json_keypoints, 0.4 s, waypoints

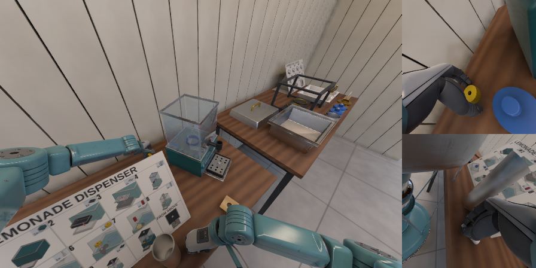R 250 28 15, -1 -1 -100, -11 99 0, 4, tips 16 37 124, 21 58 125, 4 55 126. L 615 359 17, 0 0 -100, -97 -26 0, 58, tips 15 -11 124, 21 -83 125, 4 -84 125. Base. Head 6 40. Camera 156 9 603, 76 9 -65, 11 -99 0
{"right": {"points": [250.2, 28.2, 134.9, 250.8, 15.7, 15.0, 248.3, 39.4, 14.9], "thumb": [15.8, 37.4, 124.2], "index": [21.3, 57.5, 124.8], "middle": [3.5, 54.8, 125.6]}, "left": {"points": [615.1, 358.8, 136.6, 577.3, 349.0, 16.6, 652.8, 369.1, 16.6], "thumb": [15.2, -10.5, 124.2], "index": [21.0, -83.4, 125.3], "middle": [4.1, -83.8, 125.4]}, "base": [0.0, 0.0, 0.000], "head": [0.112, 0.704]}

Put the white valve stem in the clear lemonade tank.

{"right": {"points": [250.2, 28.2, 137.0, 250.7, 17.6, 17.0, 248.5, 37.5, 16.9], "thumb": [16.6, 50.8, 119.7], "index": [20.9, 51.1, 122.4], "middle": [3.9, 50.6, 123.9]}, "left": {"points": [615.1, 358.9, 136.5, 577.3, 349.0, 16.5, 652.9, 369.1, 16.5], "thumb": [15.3, -10.6, 124.2], "index": [21.2, -83.1, 125.3], "middle": [4.7, -84.3, 125.3]}}
